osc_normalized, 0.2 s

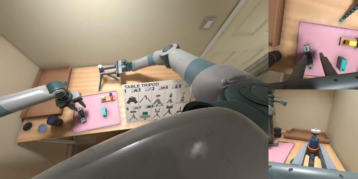R 713 -8 938, 30 94 -14, 95 -31 0, 40. L 499 218 898, 0 -1 -100, 7 -100 1, 48. Base. Camera 117 -26 1612, 44 -20 -87, -40 -92 0

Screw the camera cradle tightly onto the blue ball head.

[-0.001, 0.003, 0.000, 0.000, 0.000, 0.000, 0.52, -0.064, 0.072, -0.094, 0.003, 0.005, 0.015, 0.26, 0.000, 0.000, 0.000]
